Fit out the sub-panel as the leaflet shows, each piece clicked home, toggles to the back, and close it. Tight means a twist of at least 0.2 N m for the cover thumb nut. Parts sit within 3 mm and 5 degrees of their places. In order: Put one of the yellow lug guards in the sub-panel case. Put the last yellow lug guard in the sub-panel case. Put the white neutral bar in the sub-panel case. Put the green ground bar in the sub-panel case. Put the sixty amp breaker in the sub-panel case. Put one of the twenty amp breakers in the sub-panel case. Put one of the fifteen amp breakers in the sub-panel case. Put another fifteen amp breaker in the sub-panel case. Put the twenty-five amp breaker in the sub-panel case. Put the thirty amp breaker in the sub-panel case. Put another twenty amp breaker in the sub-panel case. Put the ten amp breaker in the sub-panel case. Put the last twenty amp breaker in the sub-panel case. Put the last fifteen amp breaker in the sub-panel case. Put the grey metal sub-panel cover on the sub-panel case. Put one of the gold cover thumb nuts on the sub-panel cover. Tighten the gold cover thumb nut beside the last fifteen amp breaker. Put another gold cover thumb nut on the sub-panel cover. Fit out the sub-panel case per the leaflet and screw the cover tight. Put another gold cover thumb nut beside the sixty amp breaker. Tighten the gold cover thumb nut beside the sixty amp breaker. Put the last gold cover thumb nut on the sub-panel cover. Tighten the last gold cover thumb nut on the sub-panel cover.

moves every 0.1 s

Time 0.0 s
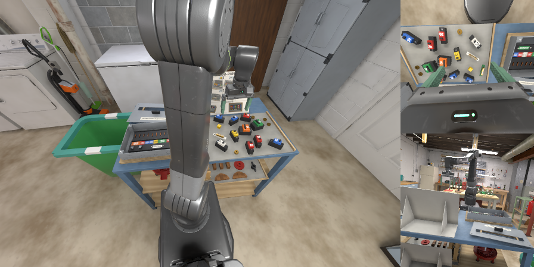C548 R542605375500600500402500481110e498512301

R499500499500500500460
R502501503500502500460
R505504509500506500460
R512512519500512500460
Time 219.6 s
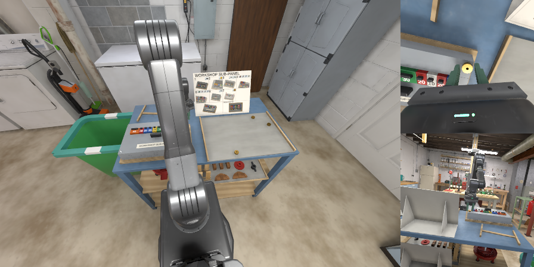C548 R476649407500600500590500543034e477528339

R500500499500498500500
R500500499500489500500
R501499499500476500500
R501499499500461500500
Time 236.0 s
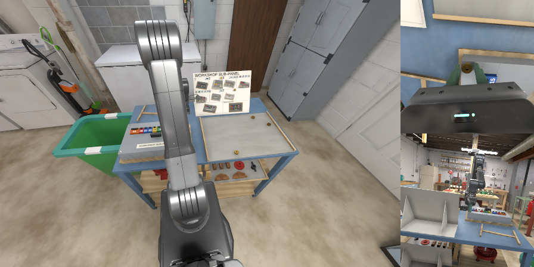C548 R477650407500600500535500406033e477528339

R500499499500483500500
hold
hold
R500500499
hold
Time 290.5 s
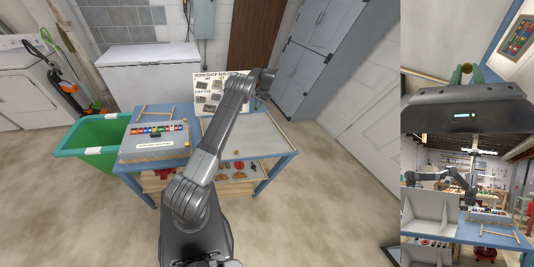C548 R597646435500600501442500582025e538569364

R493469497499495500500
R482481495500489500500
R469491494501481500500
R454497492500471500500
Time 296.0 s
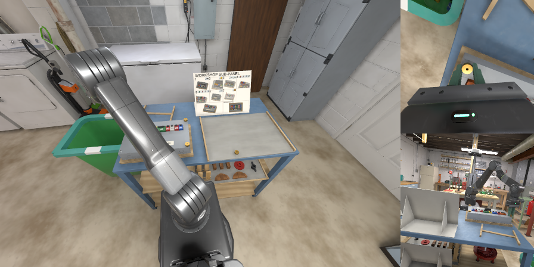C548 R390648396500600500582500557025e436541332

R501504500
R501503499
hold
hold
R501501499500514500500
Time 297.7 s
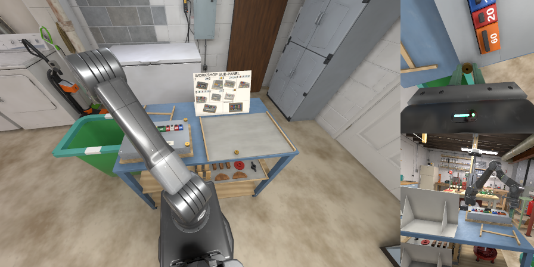C548 R389649396500600500479500402025e436542332

R501501500501560500500
R502501499500559500500
R502501499500559500500
R502501499501559500500
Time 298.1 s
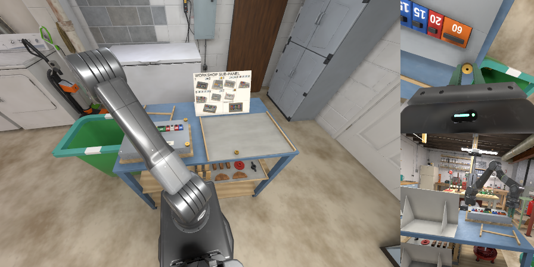C548 R390649396500600500411500455025e436542332

R502501499501559500500
R502501499500560500500
R502501499500560500500
R501501499500559500500
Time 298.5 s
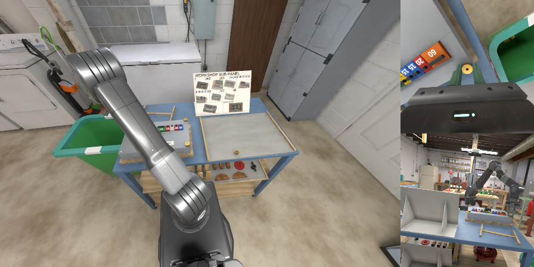C548 R390649396500600500409500542025e436541332

R501501499500559500500
R501501499500559500500
R502501499500559500500
R502501499500560500500
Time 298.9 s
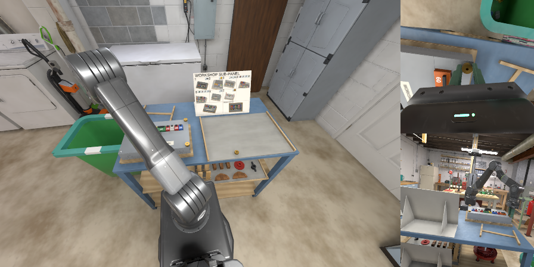C548 R390649396500600500475500597025e436542332

R502500499500558500500
R501500499500548500500
R501500499500536500500
R501500499500520500500
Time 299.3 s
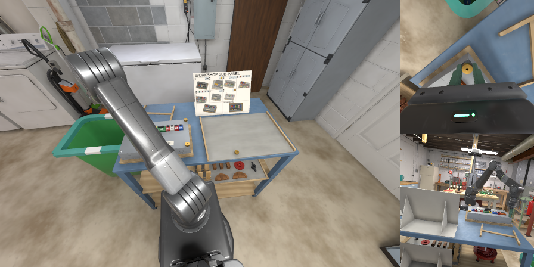C548 R390649396500600500546500589025e436541332

hold
hold
R502500499500500500510
R502500500500500500509
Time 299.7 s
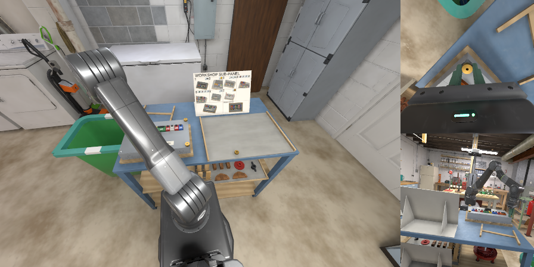C548 R390649396500600500551500586025e436541332

hold
hold
R501499499500498500500
R500499499500488500500
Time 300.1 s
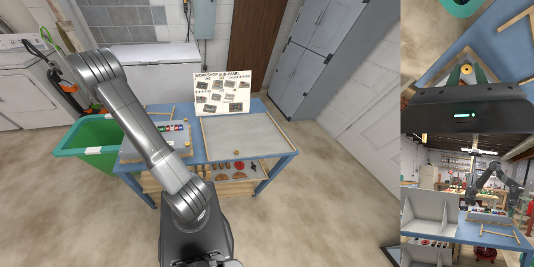C548 R390650396500600500548500588034e436542332

R500499499500476500500
R501499499500461500500
R502499499500450500500
R501499499500446500500
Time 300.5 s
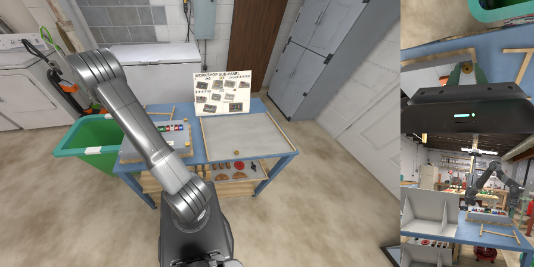C548 R390650396501600500487500599034e436542332

R501498499500445501500
R501498500500444501500
R501499500500444500500
R501499499500445500500
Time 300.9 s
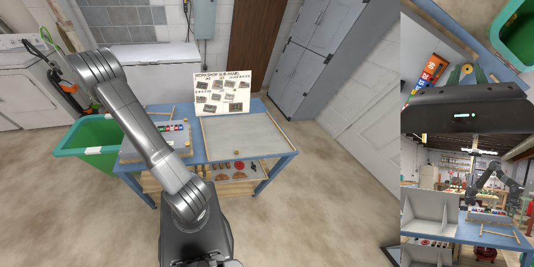C548 R390650396500600500417500556034e436541332

R501499499500445500500
R501498499500445500500
R501499499500445500500
R501499500500444500500
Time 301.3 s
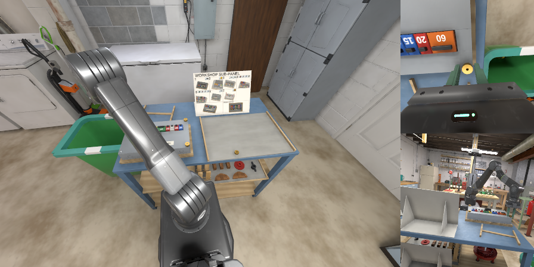C548 R390650396500600500403500475034e436541332

R501499500500444500500
R501498499500445500500
R501498499500445500500
R501499499500445500500
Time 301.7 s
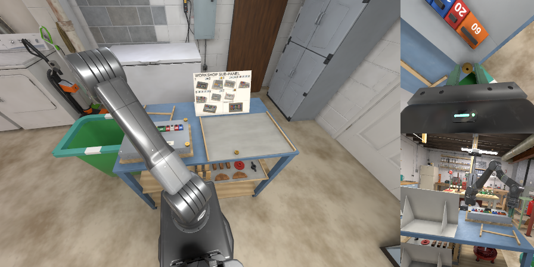C548 R390649396500600500455500411034e436541332

R501499499500445500500
R501499499500445500500
R501499499500444500500
R501499500500444500500
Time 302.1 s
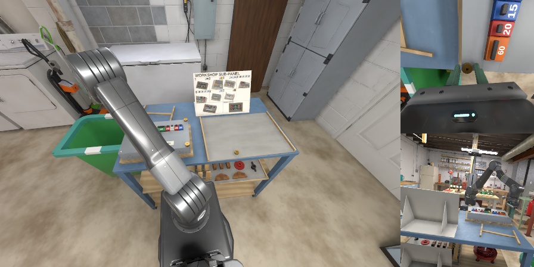C548 R390649396500600500537500407034e436541332

R501498500500445500500
R502498499500445500500
R502499499500445500500
R501499499500445500500
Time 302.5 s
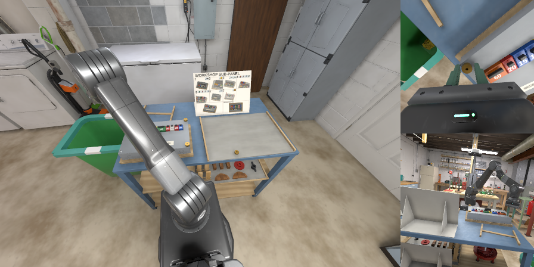C548 R390649396500600500594500465034e436541332

R501499499500446500500
R501499499500456501500
R501499499500469501480
R501499500500483500500
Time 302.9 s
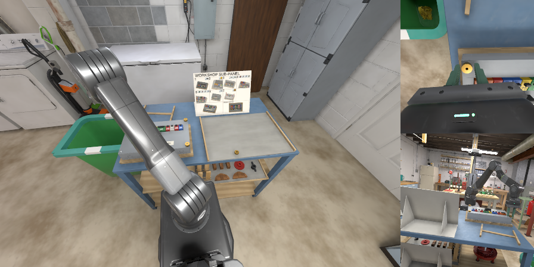C548 R390649396500600500597500523033e436541332

hold
hold
R501499499500502500500
R501499499500512500500
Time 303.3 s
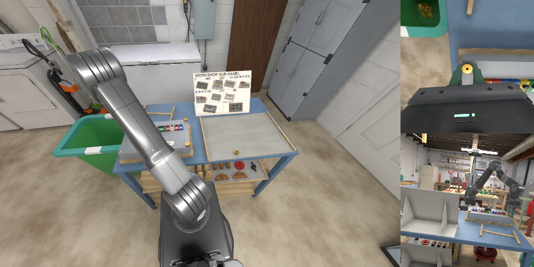C548 R390649396500600500598500522025e436541332

R501499499500525500500
R502499499500539500500
R502499499500550500500
R502499500500554500500
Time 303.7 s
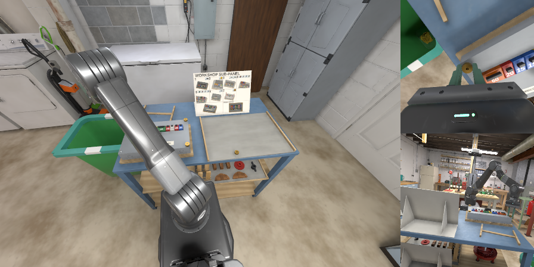C548 R390649396500600500592500460025e436541332

R501499499500555500500
R501499499501556500500
R501499499500556500500
R502499499500555500500
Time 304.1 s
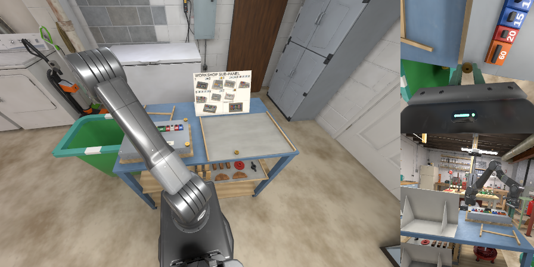C548 R390649396500600500530500405025e436541332

R502499500500555500500
R502499500500556500500
R502499499500556500500
R501499499500555500500
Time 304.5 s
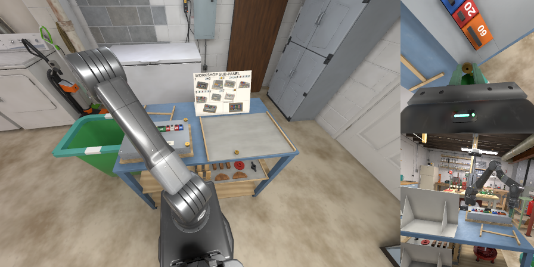C548 R390649396500600500449500414025e436541332

R501499499500555500500
R502499499500555500500
R502499499500556500500
R502499499500556500500
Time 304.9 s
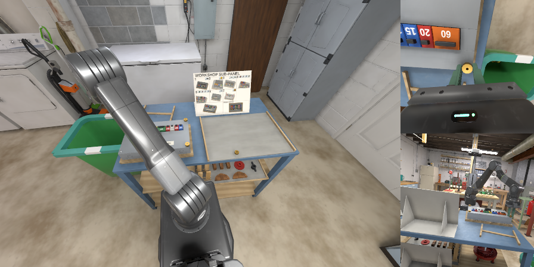C548 R390649396500600500402500481025e436541332

R502499499500555500500
R502499499500555500500
R502499499500556500500
R502499499500556500500
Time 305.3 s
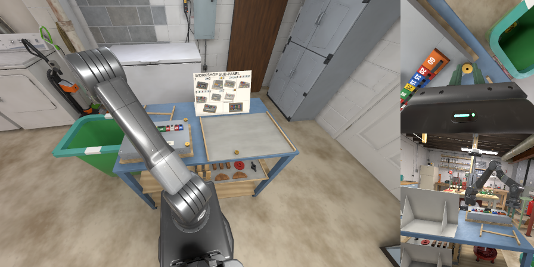C548 R390649396500600500421500561025e436541332

R502499499500555500500
R502499499500555500500
R502499499500556500500
R502499499500556500500
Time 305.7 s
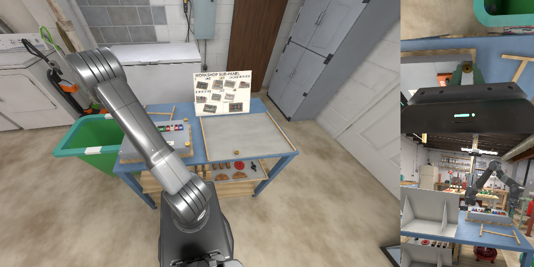C548 R390649396500600500493500600025e436541332

R502499499500554500500
R502499499500544500500
R502499499500531500500
R502499499500516500500
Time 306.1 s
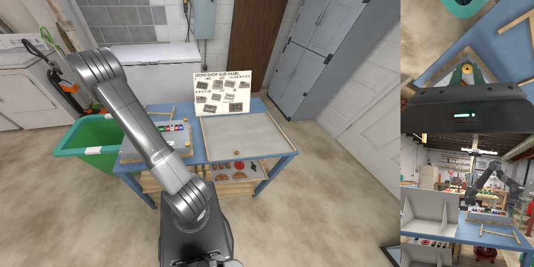C548 R390649396500600500549500587025e436541332

R502499499500505500500
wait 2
R502499499500500500510
R502499499500500500509
hold
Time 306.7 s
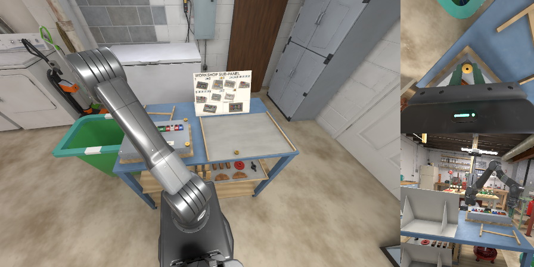C548 R390649396500600500552500586026e436541332

hold
R501498500
hold
R501499499500493500500
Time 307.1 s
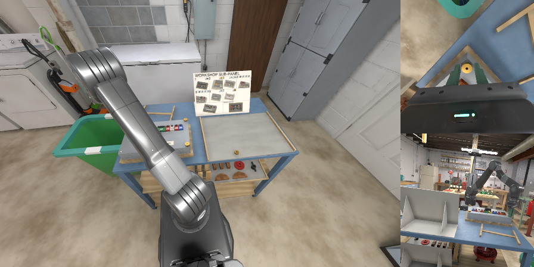C548 R390649396500600500550500587033e436541332

R501500499500482500500
R501499499500469500500
R501499499500455500500
R501499499500447500500
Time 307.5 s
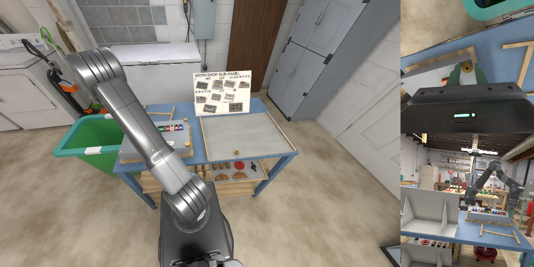C548 R390649395500600500497500600034e436541332

R501499500500445500500
R501499500500445500500
R501499499500445500500
R501499499500444500500
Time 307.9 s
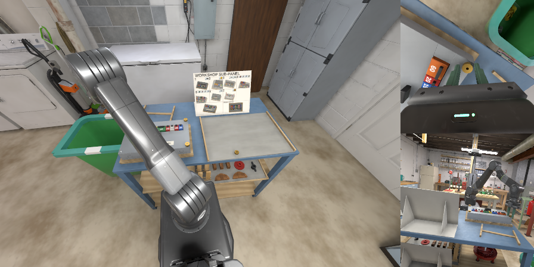C548 R390649396500600500424500565034e436541332

R501499499500444500500
R501499499500445500500
R501499499500445500500
R501499500499445500500
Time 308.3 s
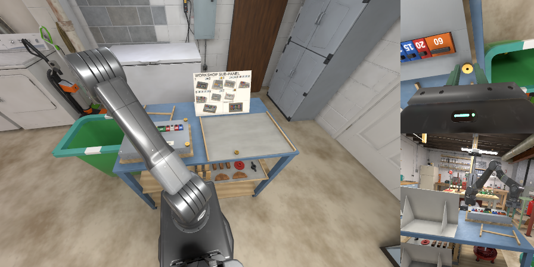C548 R390649396500600500401500486034e436541332

R501499500499445500500
R501499499500444500500
R501499499500444500500
R501499499500445500500
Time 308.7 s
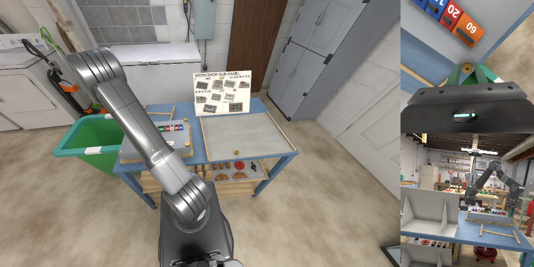C548 R390649396500600500445500416034e436541332

R501499499500445500500
R501499499500445500500
R501499499500445500500
R501499500500444500500
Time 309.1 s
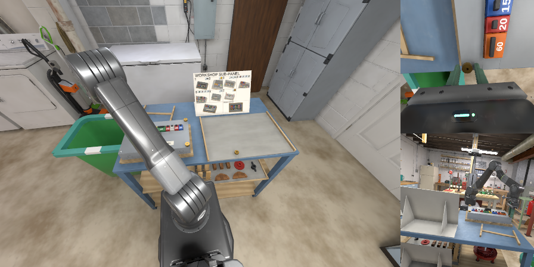C548 R390649396500600500526500403034e436541332

R501499500500444500500
R501499499500445500500
R502499499500445501500
R502499499500445501500
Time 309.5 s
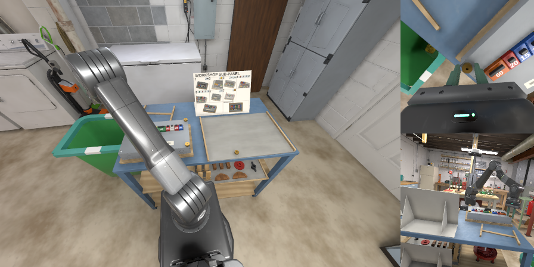C548 R390649396500600500590500456034e436541332

R501499499500445500500
R500499499500451500500
R501499500500462500500
R502499500500476500481
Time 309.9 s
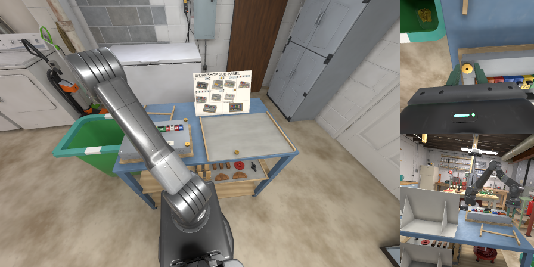C548 R390649396500600500598500520033e436541332

R501499499500490500500
hold
hold
hold
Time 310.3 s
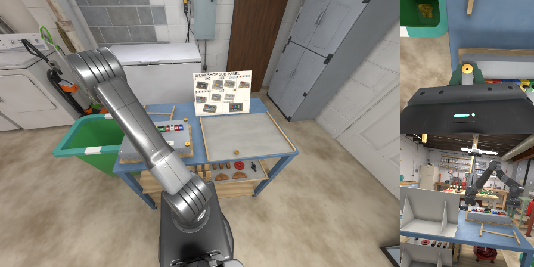C548 R390649396500600500597500524025e436541332

R502499499500500500500
R502499499500506500500
R501499499500517500500
R501499499500532500500
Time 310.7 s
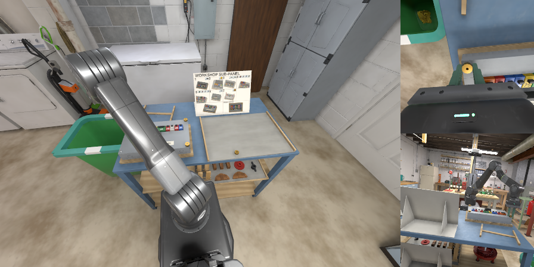C548 R390649396500600500600500506025e436541332

R501499499500545500500
R501499499500553500500
R502499499500555500500
R502499499500555500500
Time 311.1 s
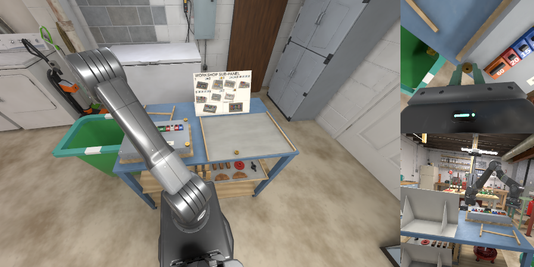C548 R390649395500600500574500433025e436541332

R502499499500555500500
R501499499500556500500
R501499499500556500500
R501499499500555500500
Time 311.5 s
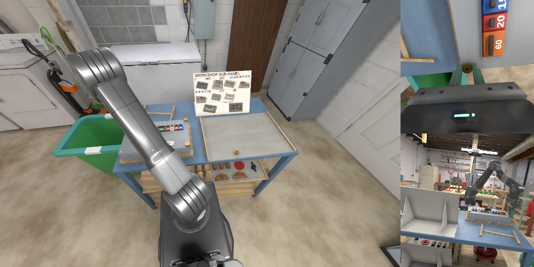C548 R390649396499600500499500400025e436541332

R502499500500555500500
R502499500500556499500
R502499499500556499500
R501499499501555500500
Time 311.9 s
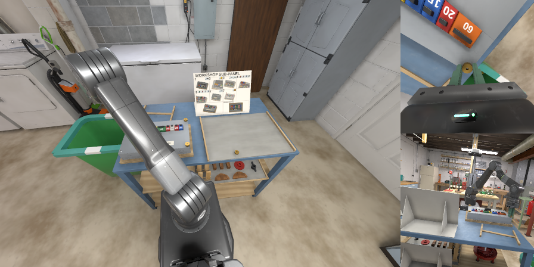C548 R390649396500600500424500435024e436541332

R501499499501555500500
R501499499500555500500
R502499499500555500500
R502499500500556500500
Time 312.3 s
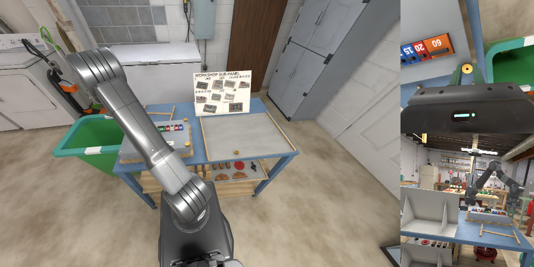C548 R390649396500600500401500513024e436541332

R502499500500556500500
R502499499500555500500
R502499499500555500500
R502499499500556500500
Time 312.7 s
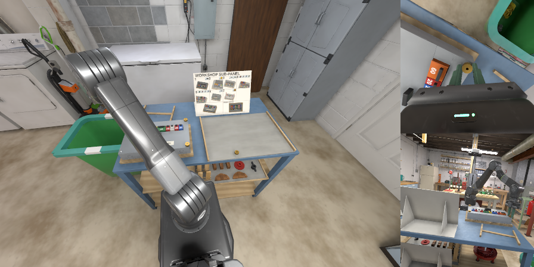C548 R390649396500600500444500583024e436541332

R502499499500556500500
R502499499500555499500
R502499499500555499500
R502499499500549500500
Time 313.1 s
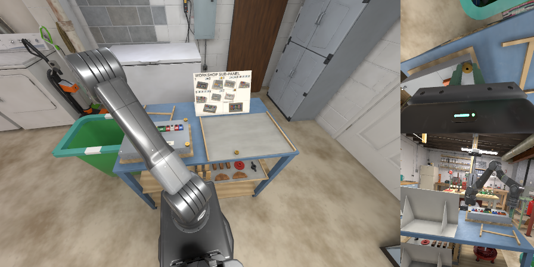C548 R390649396500600500523500597024e436541332

R502499499500538500500
R502499499500524500500
R502499499500511500500
hold
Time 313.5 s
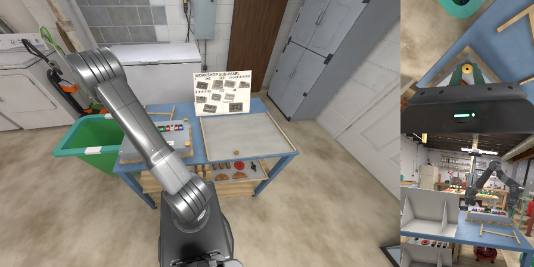C548 R390649396500600500552500586024e436541332

hold
R502499499500499500510
R502499499500499500509
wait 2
R501499500500498500500
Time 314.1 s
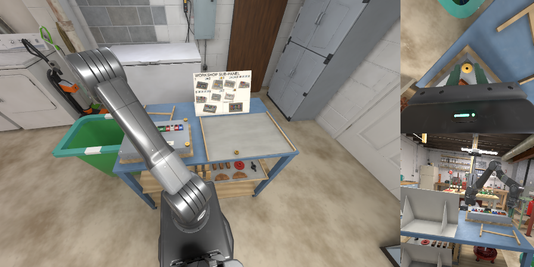C548 R390649395500600500551500586033e436541332

R500499500500488500500
R500499499500476500500
R501499499500461500500
R502499499500450500500
